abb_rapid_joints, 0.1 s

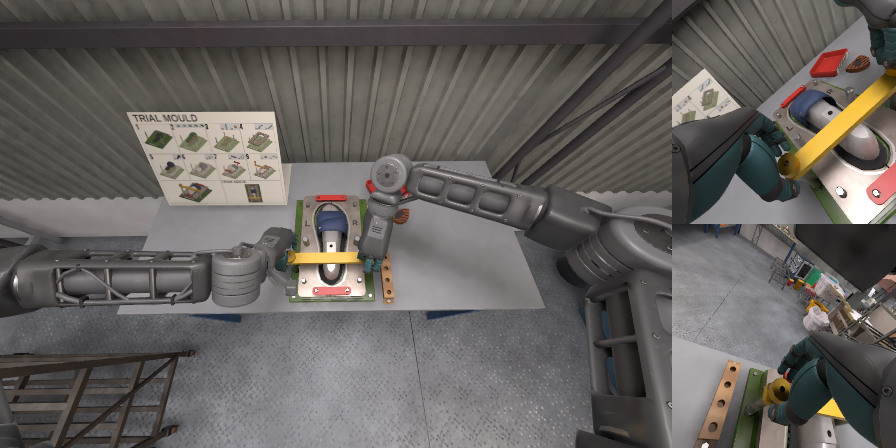R joints 87 34 -99 95 124 -88 -105, 410 -95 130, -1 1 -100, -96 29 1, 43, tips 15 18 124, 24 76 125, 6 76 125, -10 40 66. L joints 96 53 -112 139 41 -71 88, 408 122 132, -1 0 -100, -99 17 1, 42, tips 15 -18 124, 24 -75 125, 6 -75 125, -10 -41 66. Torso joints 346. Base. Head 0 63. Camera 223 0 678, 45 0 -89, 0 -100 0
T_ROB_R: MoveAbsJ [87.2,33.8,-98.9,95.2,123.5,-88.4,-105.3], vmax, fine, tool0;
T_ROB_R: g_MoveTo 42.9;
T_ROB_R: Set_thumb [14.8,17.9,124.2];
T_ROB_R: Set_index [24.0,75.8,124.9];
T_ROB_R: Set_middle [5.7,75.9,125.4];
T_ROB_R: Set_ring [-9.8,40.4,65.9];
T_ROB_L: MoveAbsJ [96.2,53.3,-112.3,138.9,41.2,-70.5,88.0], vmax, fine, tool0;
T_ROB_L: g_MoveTo 42.3;
T_ROB_L: Set_thumb [15.0,-17.9,124.2];
T_ROB_L: Set_index [23.8,-75.1,125.5];
T_ROB_L: Set_middle [6.4,-75.3,125.3];
T_ROB_L: Set_ring [-10.1,-40.7,65.7];
Set_torso [345.6];
Set_base [0.0,0.0,0.0];
Set_head [-0.1,63.2];

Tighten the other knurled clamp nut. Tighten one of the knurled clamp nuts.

T_ROB_R: MoveAbsJ [89.4,26.2,-101.9,92.3,119.4,-99.2,-124.4], vmax, fine, tool0;
T_ROB_R: g_MoveTo 34.5;
T_ROB_R: Set_thumb [14.8,22.9,124.2];
T_ROB_R: Set_index [24.0,71.8,124.9];
T_ROB_R: Set_middle [6.7,70.9,125.4];
T_ROB_R: Set_ring [-9.8,40.4,66.0];
T_ROB_L: MoveAbsJ [92.5,43.2,-108.4,135.9,44.8,-91.0,113.3], vmax, fine, tool0;
T_ROB_L: g_MoveTo 33.4;
T_ROB_L: Set_thumb [15.0,-22.9,124.2];
T_ROB_L: Set_index [23.8,-70.1,125.5];
T_ROB_L: Set_middle [6.4,-70.3,125.3];
T_ROB_L: Set_ring [-10.1,-40.6,65.8];
Set_torso [348.3];
Set_base [0.0,-0.1,0.0];
Set_head [-0.2,63.2];
